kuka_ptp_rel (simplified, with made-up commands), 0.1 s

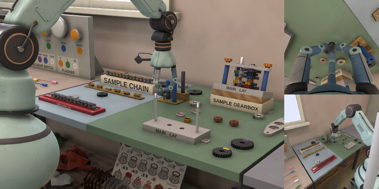R joints 9 36 89 1 46 -21, 526 -89 75, -1 -1 -100, 98 18 -1, 15, tips 0 -19 147, 13 9 144, -9 7 144. Torso joints 258. Base. Camera -635 -969 480, 73 62 -28, 64 -77 -1

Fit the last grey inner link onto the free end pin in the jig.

PTP_REL {A1 -2.31, A2 -1.22, A3 2.37, A4 -0.47, A5 -0.87, A6 2.80}
GRIP(0.0)
SET_index({index_x 1.0, index_y 0.8, index_z 1.0})
SET_middle({middle_x -1.9, middle_y 0.4, middle_z 1.0})
